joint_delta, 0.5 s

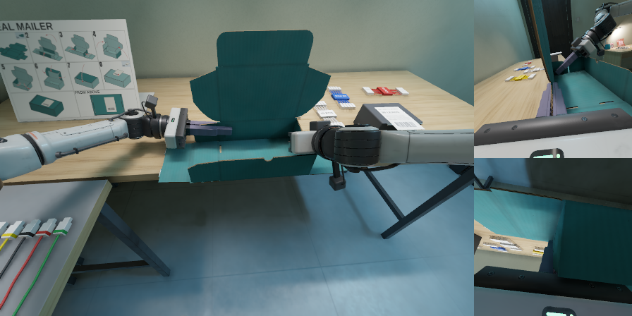R joints 98 47 -112 120 -150 61 -91, 585 -166 802, 80 9 -59, -11 99 0, 2. L joints 78 37 -98 65 2 54 -109, 589 38 827, 11 -99 -12, -99 -11 -3, 2. Torso joints 189. Base. Head 1 46. Camera 149 2 1160, 70 1 -72, 2 -100 0

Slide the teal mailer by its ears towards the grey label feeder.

R498499495490520494492498 L499498501497500501499540 B500500500 E501500
